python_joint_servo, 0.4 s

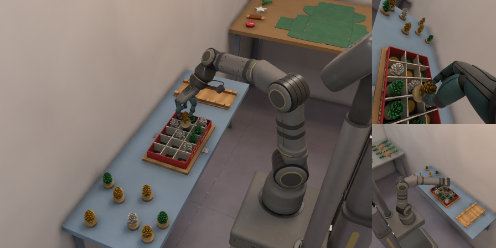R joints -18 5 -47 102 42 70 -88, 442 -73 114, 0 0 -100, 69 73 0, 14, tips 13 21 104, 13 56 105, 5 37 53. Torso joints 420. Base. Camera 13 876 966, 31 -69 -65, -91 -41 0
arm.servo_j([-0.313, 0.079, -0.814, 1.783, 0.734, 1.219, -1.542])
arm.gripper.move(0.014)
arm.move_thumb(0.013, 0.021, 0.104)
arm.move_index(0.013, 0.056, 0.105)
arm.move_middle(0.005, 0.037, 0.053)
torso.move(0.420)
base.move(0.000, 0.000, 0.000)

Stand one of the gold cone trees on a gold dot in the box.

arm.servo_j([-0.254, 0.164, -0.831, 1.778, 0.810, 1.221, -1.632])
arm.gripper.move(0.000)
arm.move_thumb(0.014, 0.031, 0.101)
arm.move_index(0.014, 0.045, 0.102)
